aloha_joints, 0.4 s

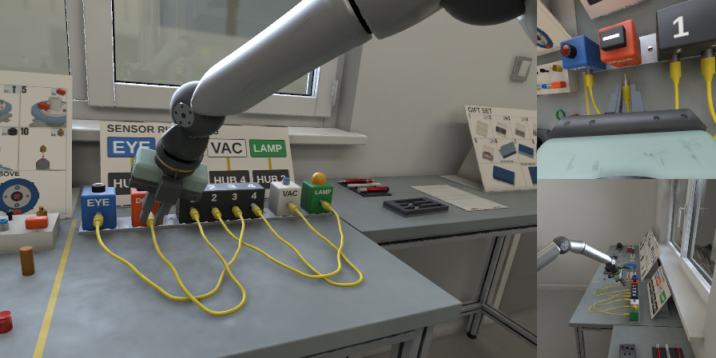R joints 48 56 -2 68 -9 28 52, 523 -594 52, 24 -43 -87, -96 1 -27, 13. Torso joints 456. Camera 573 4 296, -39 -88 -27, -92 38 9
[0.842, 0.969, -0.032, 1.178, -0.161, 0.490, 0.912, 0.12, 0.456]

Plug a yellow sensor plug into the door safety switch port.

[0.852, 0.996, -0.028, 1.146, -0.159, 0.487, 0.901, 0.00, 0.456]
